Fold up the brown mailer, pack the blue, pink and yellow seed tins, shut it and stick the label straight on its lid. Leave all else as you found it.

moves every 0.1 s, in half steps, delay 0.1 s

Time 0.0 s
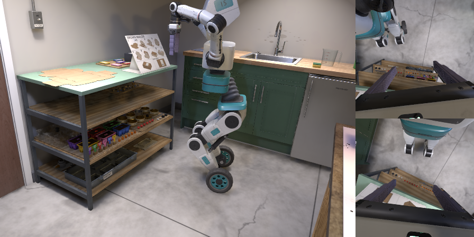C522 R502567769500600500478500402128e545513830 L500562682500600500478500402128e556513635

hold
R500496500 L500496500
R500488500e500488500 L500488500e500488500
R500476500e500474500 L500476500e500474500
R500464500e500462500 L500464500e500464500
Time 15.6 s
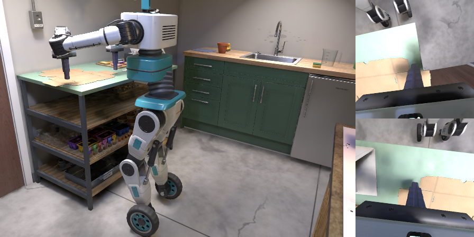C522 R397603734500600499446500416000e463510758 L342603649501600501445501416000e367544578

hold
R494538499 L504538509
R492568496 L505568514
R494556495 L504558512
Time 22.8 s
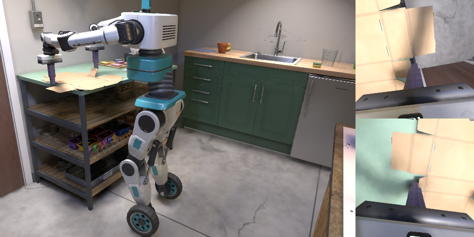C522 R365601720500600500446500416000e435514742 L319612650499600499446499416000e369542594

R465516448486500508500
R470524457483500513500
R476534465481500515500
R485540477483500511500
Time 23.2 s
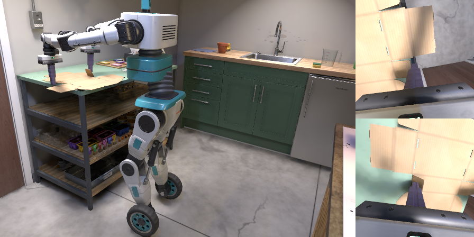C522 R358605710494599490446489416000e431518738 L320612651500600500446500416000e369542594

R492538486486500508500 L502496503
R496530495 L509474511
R499522498 L513450520
L518448527
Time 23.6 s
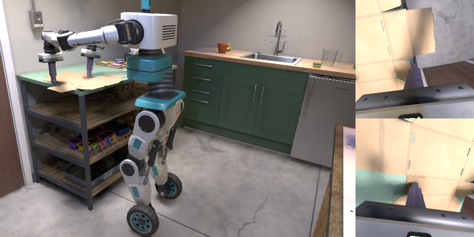C522 R356612707489598482447479418000e433524740 L321609652500600500446500416000e369541594

L521460534
R499510498500500500500 L526478541
L529494548502500499500
L535508552508500494500
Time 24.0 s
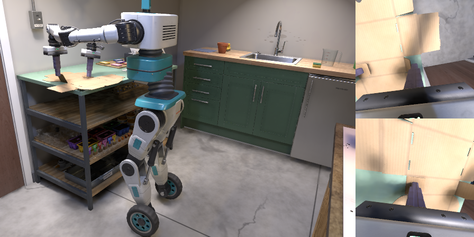C522 R356612707489598483447479418000e432524740 L326601660500600500446500416000e369536598

L533516550513500490500
L526526543517500489500
L521536537519500488500
L513542523517500489500
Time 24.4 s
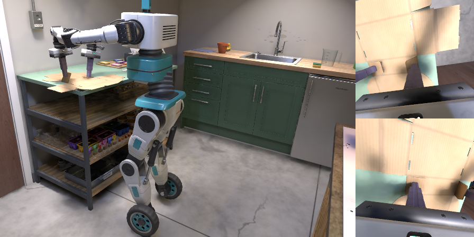C522 R356612707489598483447479418000e432524740 L332605670506599510446512416000e371539602

R501504502502500499500 L508540514513500490500
R513472520510500493500 L502532506506500495500
R535438539519500488500 L500522503
R574432537522500486500 L500510500
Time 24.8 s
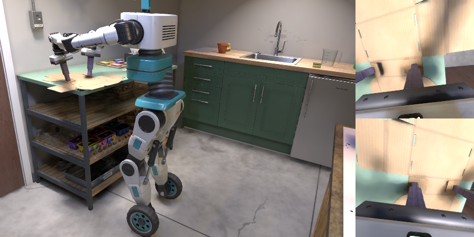C522 R358608710492599487446485417000e432523740 L334612673511598518447521418000e372544601

R607456531522500486500e550440532 L499504496498500501500e501508502
R606488537514500489500e562460541 L486472478489500506500
R592508545 L478438454481500512500
R579516548 L491434429478500514500
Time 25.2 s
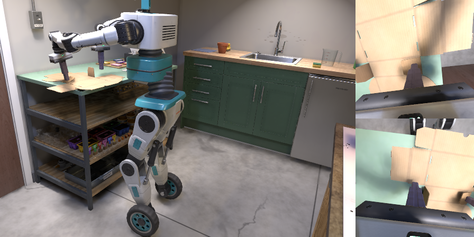C522 R378600718499600500446500416000e442511747 L332608670508599513447515417000e372544601

R572516545 L514458403480500513500
R572516545 L512484390484500509500
R576518547 L498508386
R571520544 L489524387
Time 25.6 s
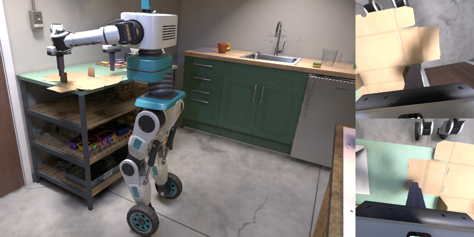C522 R395604729499600500446500416000e458512756 L333600649499600500446500416000e367540585

R556520533 L484526387
R535514519e532502508 L482526388
R516506508 L482526388
L488520416
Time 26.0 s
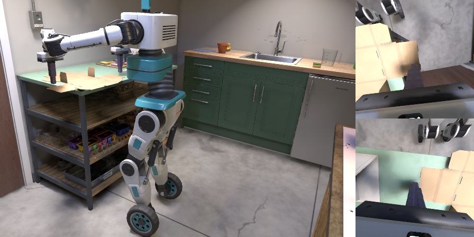C522 R405607735499600500446500416000e471515761 L330606625500600500446500416000e368543562

R500500500 L495508464
L501500494
hold
L500500500
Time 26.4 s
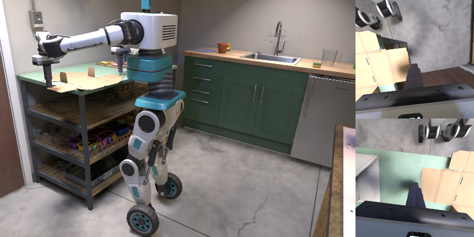C522 R405607735500600500446500416000e471514761 L329607617500600500446500416000e370544554

R496512498 L501514502
R490532497500498500500 L505532504500498500500
R492534496 L508536504
R494522495 L504524505
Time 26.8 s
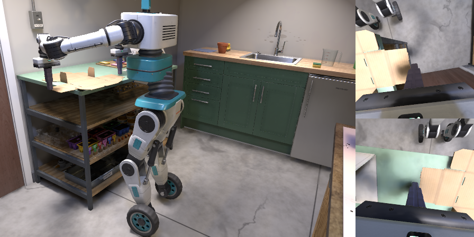C522 R404612734500600500447500415000e469516761 L330612617500600500447500415000e370545554

R495508494 L505510506
R494502492 L504502509
R495500494 L504500509
R498500497
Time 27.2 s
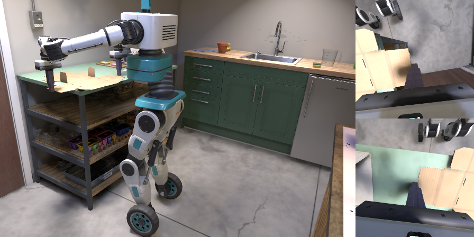C522 R403613733500600500447500415000e467517760 L331614619500600500447500415000e370546555

R499494498 L501494502
R499484498 L502484503
R498472497 L502470503e498496501
R497460492 L504460505
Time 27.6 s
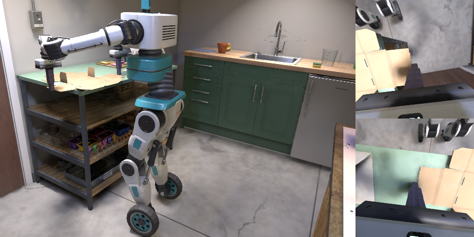C522 R403611733500600500447500415000e467516760 L331611619500600500447500415000e370546555

R494450489 L507452510
R491444484 L509444516
R485440481e495472494 L513440520
R485442477e487470490 L517442525
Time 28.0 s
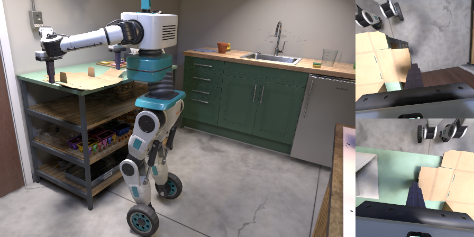C522 R401601731500600500447500415000e468513760 L332601621500600500447500415000e369543556

R483444471 L517444529
R480448467 L519448531
R478456469 L522456531e491468522
R480464470 L520464530e491466522
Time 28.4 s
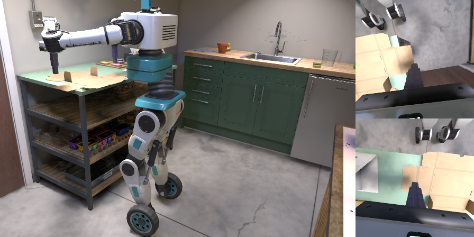C522 R397589724500600500447500415000e464507757 L336589628500600500447500415000e367538560

R493488490 L506488511
R512518519 L488520481
R524542535 L478542464
R524552537 L476552463
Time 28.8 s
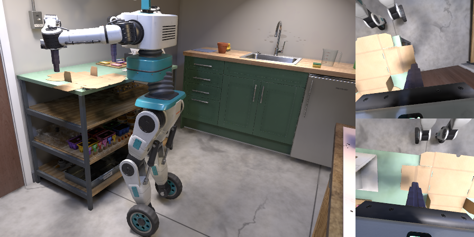C522 R397589725500600500447500415000e463506757 L336589627500600500447500415000e366535561

R522552536 L478552464
R524548535e527520512 L478548464
R541538511e534512512 L504536459
R567524476e547508512 L548522448
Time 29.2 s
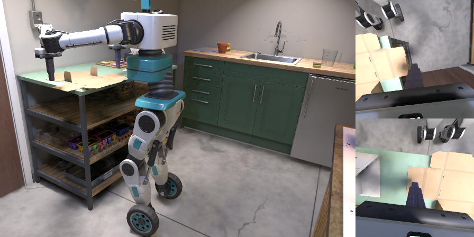C522 R403599732500600500447500415000e469511760 L332599619500600500447500415000e368539555

R582514452e551508511 L579514445
R582512442e544510509 L587514446
R556518435e507504502 L585518476
R518522425e457496493 L578520516
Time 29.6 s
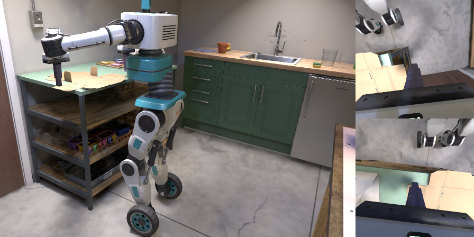C522 R420603722499600500447500415000e479513762 L348603608499600500447500415000e375541540

R486520423 L565518546
R467514427 L552514558
R471508449 L534508547
R486504478 L514502522
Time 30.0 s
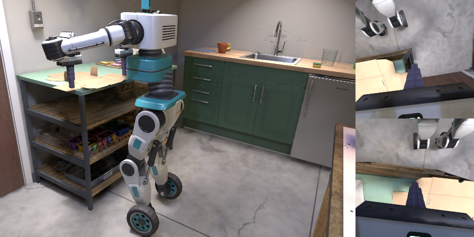C522 R416607706500600501447501415000e465512759 L361607618500600500447500415000e374544543

L504500505
R500498500
hold
hold
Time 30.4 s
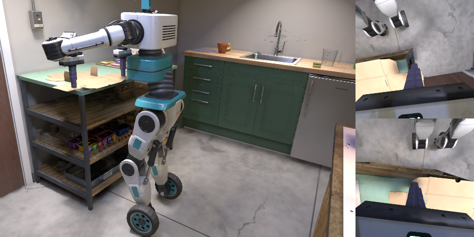C522 R416607704500600500447500415000e461512758 L362607620500600500447500415000e373545545

hold
R500500503
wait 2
R502500506 L504500505
R511504534500496500500 L525504529500496500500
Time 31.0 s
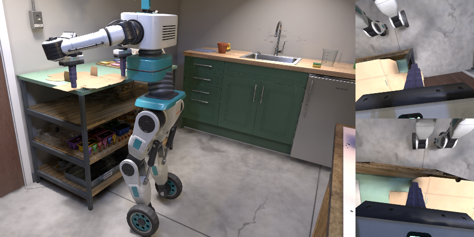C522 R415607705500600500447500415000e461512758 L362607620500600500447500415000e373545545

R520510555500492500500 L547508552500492500500
R512520539 L541520547
R499526506 L521528527
R490518487e474498492 L507520512
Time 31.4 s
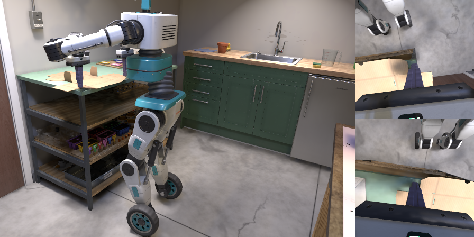C522 R418609713500600499450499414000e469515761 L369609628500600500450500414000e371547553

R492506486 L504506509
R496492491 L507492510
R496484491 L504484505
R487488480 L494486492
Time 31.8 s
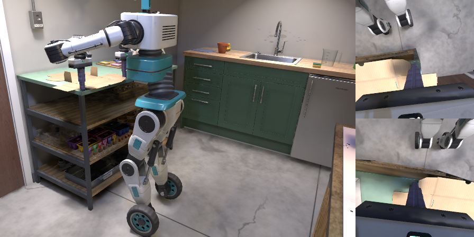C522 R417611710500600500450500414000e465514759 L370611630500600500450500413000e371549555

R478496469 L483496475
R474500462 L477500467
R476500465 L478502469
R486504478 L487504480
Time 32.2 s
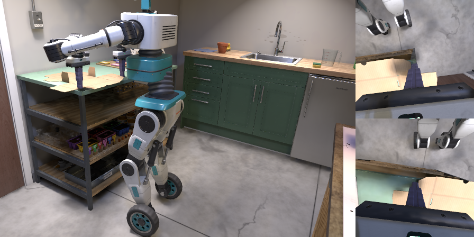C522 R413609705501600500450501414000e459513757 L367609626500600500450500413000e371547551

R495508494 L496508491
R504512505 L496512495
R504516509 L495516494
L495512494
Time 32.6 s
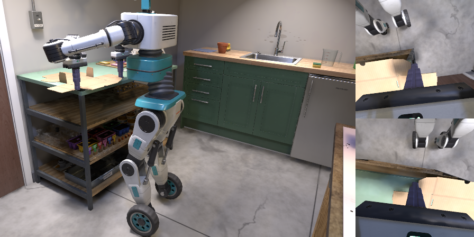C522 R412611703500600500450500414000e456514756 L365611623500600500450500414000e373547548

R501504502
hold
hold
hold
L508474514
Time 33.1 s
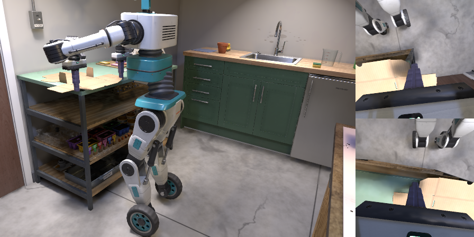C522 R412612704500600500450500414000e457515756 L365612622500600500450500414000e373548547

R499502498 L516450528
L520448535
L524462537
L530478545
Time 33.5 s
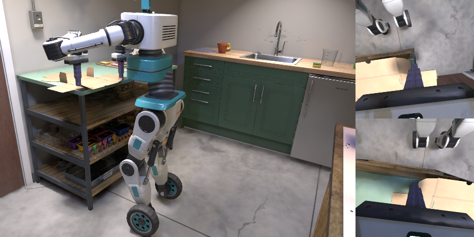C522 R412613704500600500450501414000e457515756 L367604626499600500450499413000e371545552

L534494554503500498500
R495500496 L535510559508500494500
L531516554514500492500
L526524543518500491500
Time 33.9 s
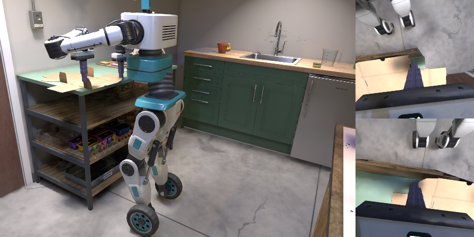C522 R412613704500600500450500414000e456515756 L373602637501600502450502413000e368546561

L521534534520500490500
L515538523517500489500
R499496498 L508538514514500492500
R494474489 L503530508
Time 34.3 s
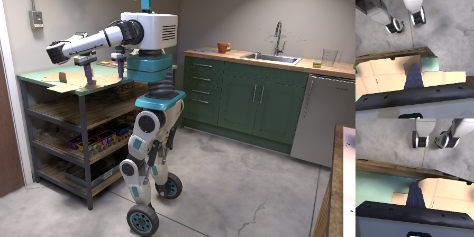C522 R412613703500600500450500414000e456515756 L378608645508599515451517415000e370551560

R489452479 L501522502503500498500
R483450471e481466485 L501512502
R478462464e469474479
R473478455e458488474
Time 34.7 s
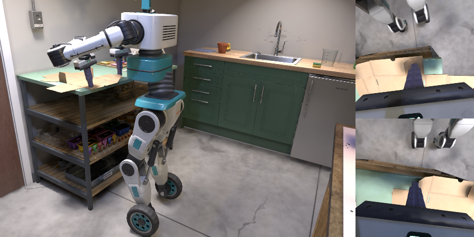C522 R410604700500600500449500414000e454510754 L378612645510598519451521415000e372554558

R468494449e454494472
R467508444492498503500
R467514447486498508500
R473524455481500512500
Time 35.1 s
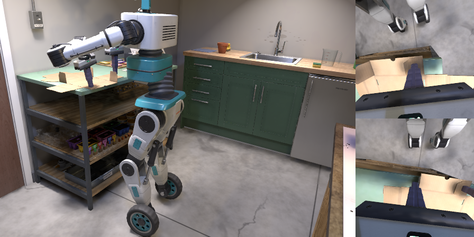C522 R404602689499600499450499414000e445509748 L378612645510598519451521415000e372554558

R478534464480500513500
R485540477483500511500
R490538487486500508500 L500504497497500500500
R495530494 L490472480489500506500
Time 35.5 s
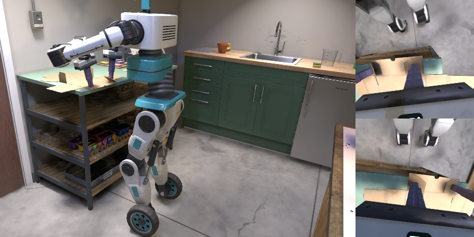C522 R399608681491599486451483415000e445515749 L378612645510598518451521415000e372554558

R499522498 L475434464480496510515
L467410483480472507500
L468416514482444503526
L469456539488432501500
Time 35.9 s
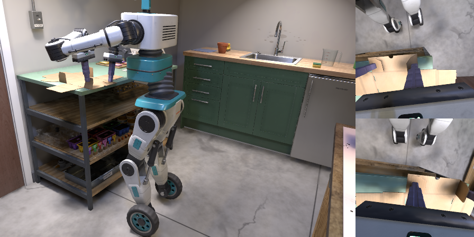C522 R399612681489598483451479415000e445518750 L374600641505600509458510410000e369547562

R500508500 L474496548493432500529
L476516551497430500500
R502502503 L476520554498430501511
R511470521508500494500 L476520554497432500500
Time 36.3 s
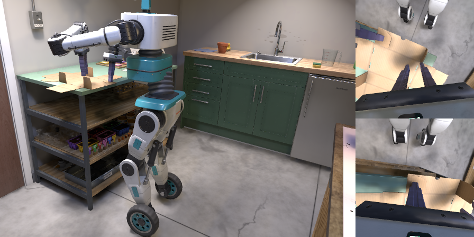C522 R399612681489598482451479415000e445518750 L368596650502600504508503400037e367544575

R525436546519500488500e510448497 L476518554497432500511
R537434575525500486500e532440508 L476518554498430501500
R545456599523500485500e547464519 L477518553498430501511
R535484614514500489500e567492532 L477520555498432501500
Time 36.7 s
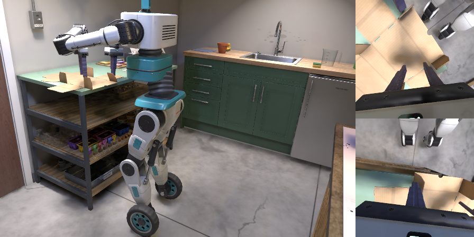C522 R403602690495600494450492414000e449510751 L363600662501600501557500418059e368545587

R520504621e582510538 L479516551500436503500
R505520622e574520531 L487512530500460503500
R494524618
R482526605 L498500501
